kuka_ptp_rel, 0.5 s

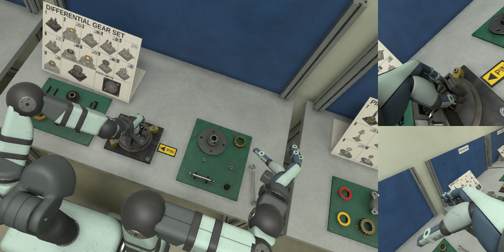R joints 170 -11 -92 107 -80 -6 74, 384 -428 1379, 83 44 -35, 47 -88 -1, 81, tips 13 -10 103, 18 89 104, 3 90 105, -11 90 102. L joints 131 4 54 112 46 12 20, 484 -25 968, -1 -21 -98, -100 0 1, 20, tips 14 -17 104, 12 -62 105, 6 -37 53, -8 -36 46. Torso joints 714. Base. Camera 33 -221 2039, 45 2 -89, 31 -94 13

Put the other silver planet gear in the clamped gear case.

R: PTP_REL {A1 -0.12, A2 0.09, A3 0.10, A4 -0.11, A5 0.08, A6 0.10, A7 0.06}
L: PTP_REL {A1 -1.71, A2 -0.93, A3 -0.97, A4 -0.46, A5 -0.66, A6 1.70, A7 0.11}
L: GRIP(5.3)
